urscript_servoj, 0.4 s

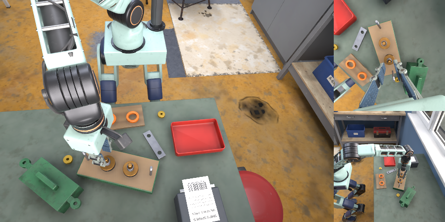R joints 42 41 56 80 -34 76 -56, 577 -80 116, 1 0 -100, 94 -34 1, 30. Torso joints 238. Base. Camera 798 14 660, -53 15 -84, 13 99 9
servoj([0.7389, 0.7192, 0.9739, 1.3978, -0.5995, 1.3284, -0.9704])
rq_move(199)
set_torso([0.238])
set_base([0.000, 0.000, 0.0000])

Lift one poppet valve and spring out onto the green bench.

servoj([0.7491, 0.7473, 0.9800, 1.4390, -0.6331, 1.2837, -0.9441])
set_base([0.000, 0.000, -0.0001])
